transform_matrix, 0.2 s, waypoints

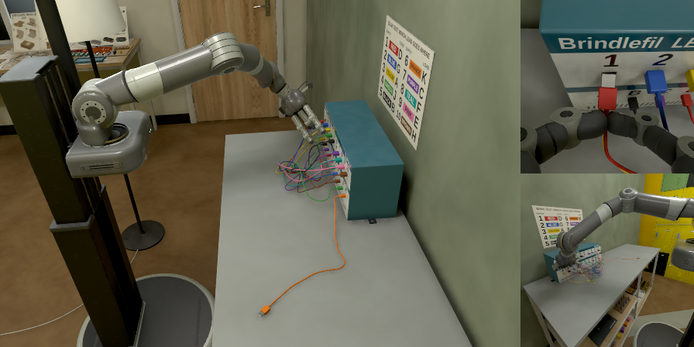R 762 319 135, 66 -15 -74, -15 -99 7, 0, tips 0 -12 159, 30 110 169, 0 8 161, -30 109 169. Base. Camera 477 -1133 893, 3 83 -55, 100 -7 -5
matrix: 0.739 -0.155 0.656 0.762 -0.071 -0.986 -0.153 0.319 0.671 0.066 -0.739 0.135; gripper: 0.000; thumb: 0.000 -0.012 0.159; index: 0.030 0.110 0.169; middle: 0.000 0.008 0.161; ring: -0.030 0.109 0.169
base: 0.000 0.000 0.000

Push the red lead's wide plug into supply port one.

matrix: 0.738 -0.154 0.657 0.764 -0.072 -0.986 -0.150 0.320 0.671 0.063 -0.738 0.133; thumb: 0.000 -0.008 0.156; index: 0.030 0.109 0.169; middle: 0.000 0.003 0.158
base: 0.000 0.000 -0.001
